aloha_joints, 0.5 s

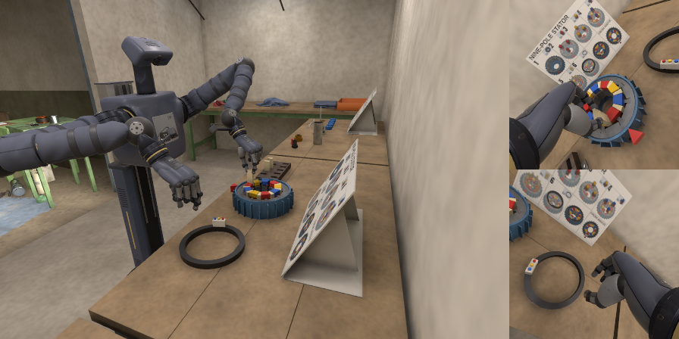R joints 119 88 -112 129 70 -68 45, 450 -350 167, 0 0 -100, 100 0 0, 18, tips 15 23 124, 15 70 126, 7 44 74, -10 41 66, -21 39 59. L joints 125 21 -128 124 54 -47 100, 476 15 131, 7 -4 -100, -93 36 -8, 9, tips 15 -30 124, 15 -63 125, 6 -45 62, -10 -43 56, -22 -41 51. Torso joints 623. Base. Camera 861 -870 505, -36 86 -36, 93 37 -4
[2.184, 0.361, -2.241, 2.161, 0.951, -0.822, 1.753, 0.09, 0.015, -0.030, 0.124, 0.015, -0.063, 0.125, 0.006, -0.045, 0.062, -0.010, -0.043, 0.056, -0.022, -0.041, 0.051, 2.078, 1.534, -1.946, 2.257, 1.220, -1.183, 0.791, 0.19, 0.015, 0.023, 0.124, 0.015, 0.070, 0.126, 0.007, 0.044, 0.074, -0.010, 0.041, 0.066, -0.021, 0.039, 0.059, 0.623, 0.000, 0.000, 0.000]

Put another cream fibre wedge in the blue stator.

[2.154, 0.358, -2.244, 2.159, 0.912, -0.833, 1.774, 0.00, 0.016, -0.043, 0.120, 0.018, -0.050, 0.121, 0.006, -0.044, 0.063, -0.011, -0.043, 0.055, -0.021, -0.041, 0.052, 2.078, 1.535, -1.946, 2.258, 1.220, -1.184, 0.791, 0.19, 0.015, 0.024, 0.125, 0.015, 0.069, 0.126, 0.006, 0.044, 0.074, -0.010, 0.041, 0.065, -0.022, 0.039, 0.059, 0.623, 0.000, 0.000, 0.000]
